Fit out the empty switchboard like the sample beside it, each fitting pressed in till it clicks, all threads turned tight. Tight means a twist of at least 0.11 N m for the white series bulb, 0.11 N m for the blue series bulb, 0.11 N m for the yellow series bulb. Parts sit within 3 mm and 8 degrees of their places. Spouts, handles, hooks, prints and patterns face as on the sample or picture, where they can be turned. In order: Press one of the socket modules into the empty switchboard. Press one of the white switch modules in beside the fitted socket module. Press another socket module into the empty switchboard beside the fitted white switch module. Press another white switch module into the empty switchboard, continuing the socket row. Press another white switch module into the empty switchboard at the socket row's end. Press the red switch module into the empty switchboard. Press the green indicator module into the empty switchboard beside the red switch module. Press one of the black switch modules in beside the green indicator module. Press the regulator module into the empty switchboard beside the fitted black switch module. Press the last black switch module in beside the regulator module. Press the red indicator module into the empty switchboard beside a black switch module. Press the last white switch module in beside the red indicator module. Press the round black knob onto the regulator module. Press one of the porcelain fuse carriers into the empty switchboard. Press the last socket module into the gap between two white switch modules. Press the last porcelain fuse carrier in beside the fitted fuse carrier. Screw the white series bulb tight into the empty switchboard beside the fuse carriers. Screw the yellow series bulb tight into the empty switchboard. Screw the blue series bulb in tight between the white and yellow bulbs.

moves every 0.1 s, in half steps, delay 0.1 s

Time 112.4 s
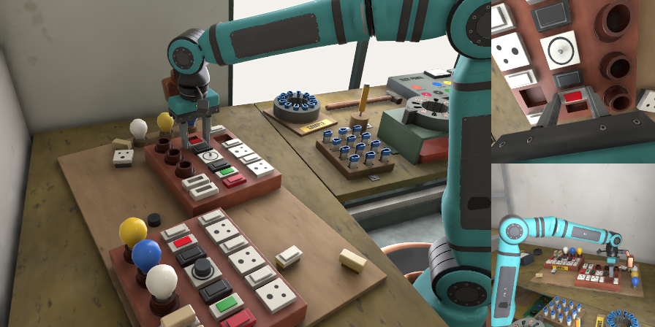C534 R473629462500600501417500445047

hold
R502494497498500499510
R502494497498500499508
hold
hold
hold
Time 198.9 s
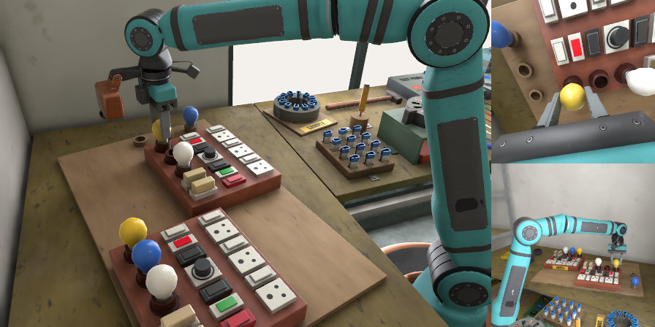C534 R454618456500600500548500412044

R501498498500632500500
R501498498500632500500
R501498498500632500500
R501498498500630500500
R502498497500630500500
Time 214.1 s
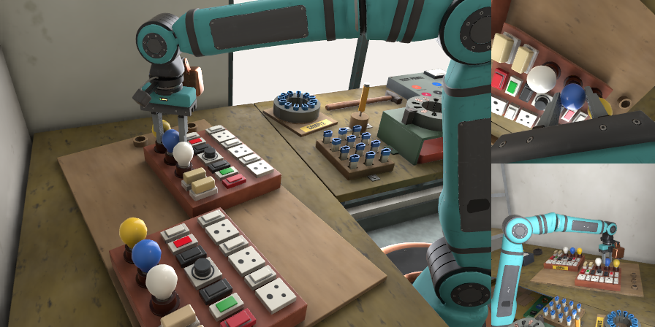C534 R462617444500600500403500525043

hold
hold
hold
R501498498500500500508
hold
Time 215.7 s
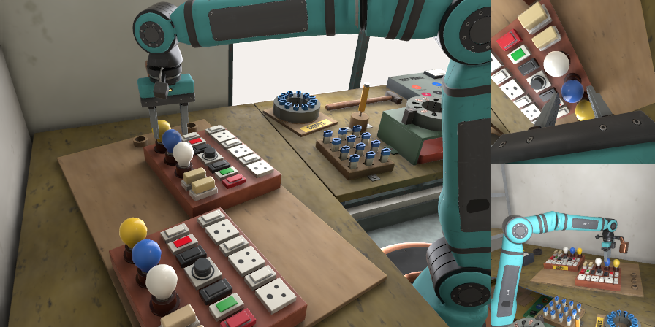C534 R462612444501600500409501458051

R502496497499370502500
R504498498500370500500
R501498498500370500500
R503498500500370500500
R503496500500370500500
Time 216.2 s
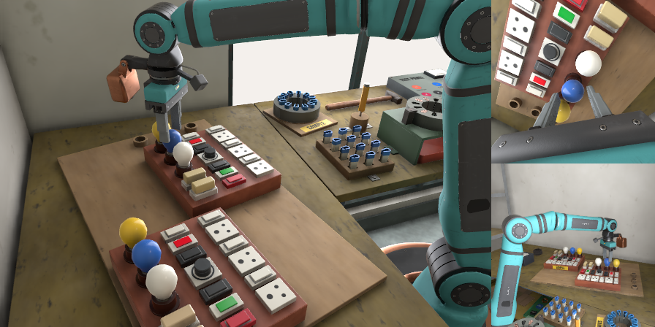C534 R462612444500600500493500400051

R503496500500370500500
R501496498499370502500
R501496498500370500500
R501498498500370500500
R503498500500370500500
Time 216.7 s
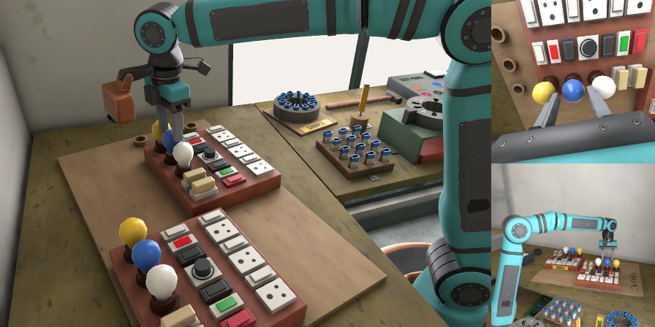C534 R462612444500600500572500431051

R503498500498370499500
R503496500498370499500
R502496497500368500500
R502508497500386500500
R502526497500416500500
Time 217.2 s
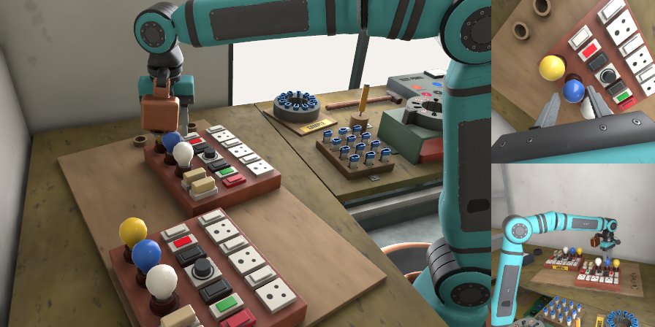C534 R462612444500600500598500522051

R503534500500452500500
R503526500500478500500
R503512500
hold
hold
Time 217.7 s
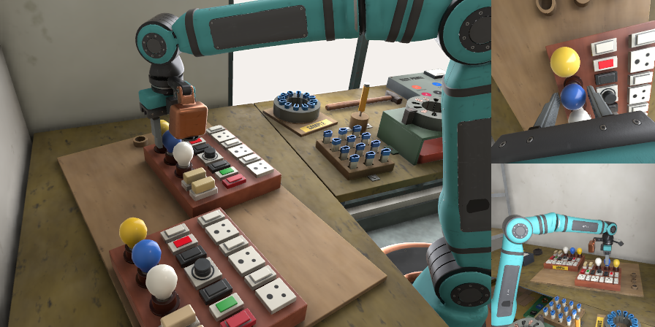C534 R462617444500600500582500558051

R501498498500500500490
hold
hold
hold
R501498498500504500500
R501498498500516500500
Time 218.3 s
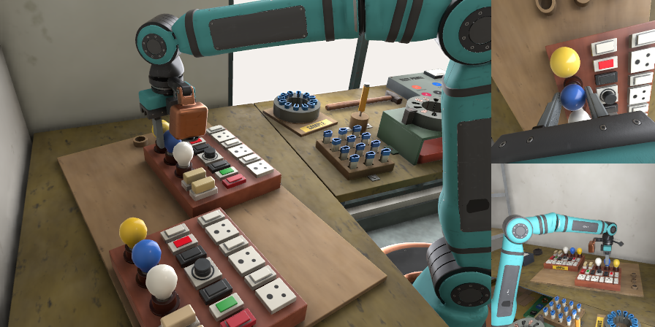C534 R462617444500600500582500558044

R501500498500536500500
R501500498500570500500
R501500498500600500500
R501500498500622500500
R501500498500630500500
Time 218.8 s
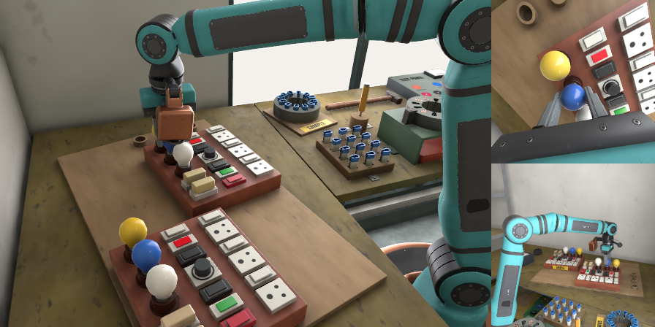C534 R462617444500600500596500526044

R501500498500632500500
R501500498500632500500
R501500498500632500500
R501500498500634500500
R501500498500634500500
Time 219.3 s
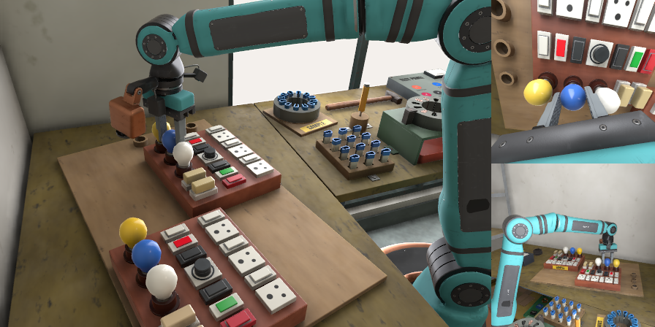C534 R462618444500600500570500428044

R501500498500634500500
R501498498500632500500
R501498498500632500500
R501498498500632500500
R501498498502632501500
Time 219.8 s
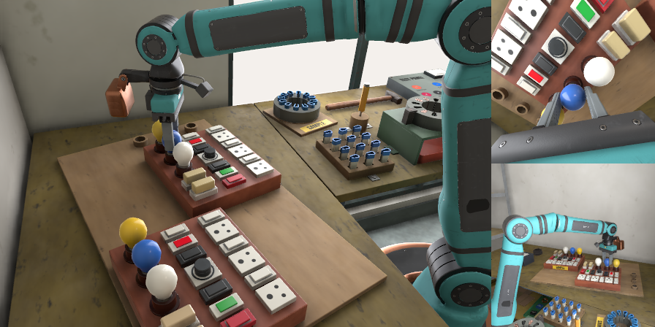C534 R462618444500600500488500401044

R501498498502632501500
R500498500500632500500
R500498500500632500500
R500498500500632500500
R500496500501632498500
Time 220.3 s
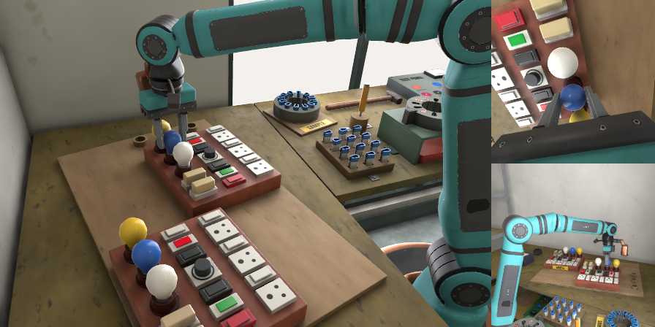C534 R462618444500600499411500455044

R501496498501632498500
R501496498501632498500
R501496498500632500500
R501496498500632500500
R501496498500632500500
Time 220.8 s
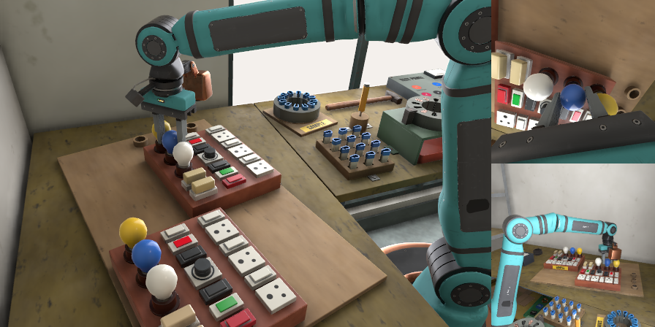C534 R462618444500600500413500549044

R501496498500632500500
R501496498500626500500
R501496498500590500506
R503496500
R503496500500518500500
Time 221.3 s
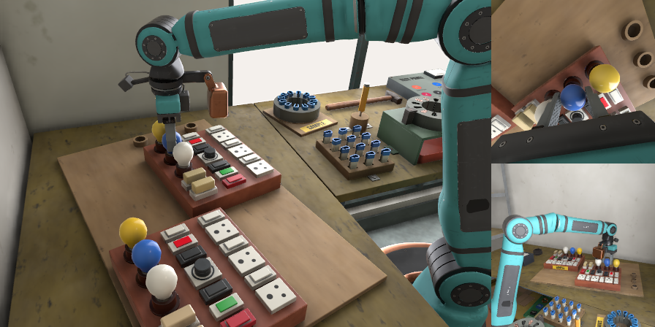C534 R462618444500600500485500599045

hold
hold
hold
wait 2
R501496498500502500510
R501496498500502500507
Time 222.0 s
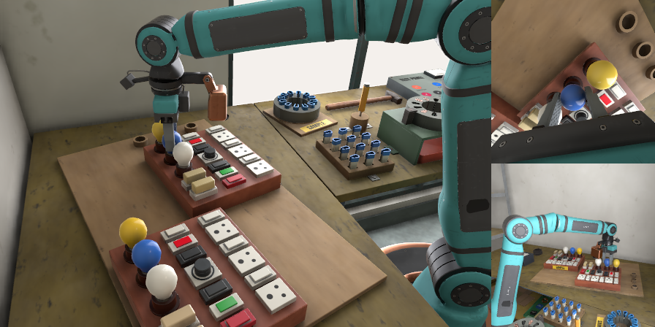C534 R462618444500600500492500600044

hold
hold
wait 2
R503486500
R503472500
R503448500
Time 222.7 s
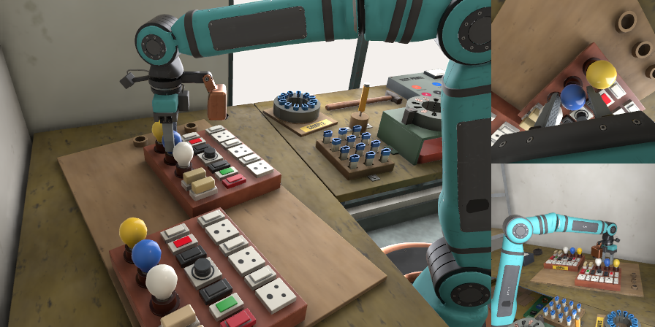C534 R462616444500600500493500600051

R504430498
R504414498
R501406498
R501412498
R501428498
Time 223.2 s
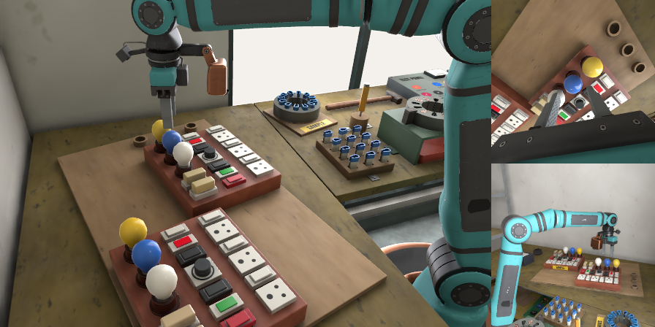C534 R462601444500600500493500600051

R504450498
R503468500
hold
R501492498
hold
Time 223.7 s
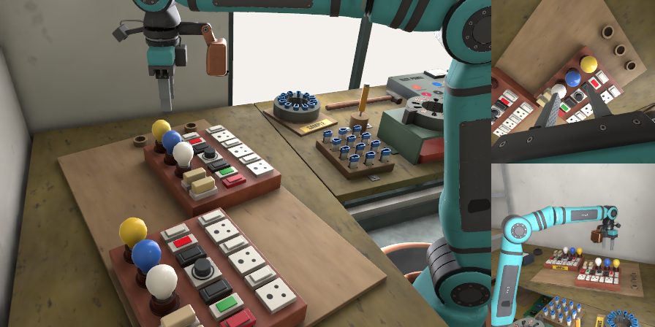C534 R462593444500600500493500600051

hold
hold
hold
hold
hold
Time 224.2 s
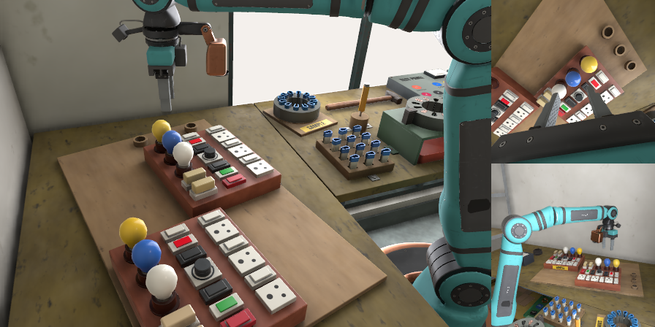C534 R462593444500600500493500600051

hold
hold
hold
hold
hold
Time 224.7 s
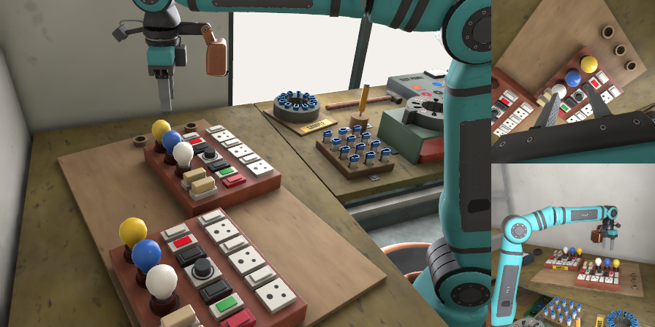C534 R462593444500600500493500600051

done
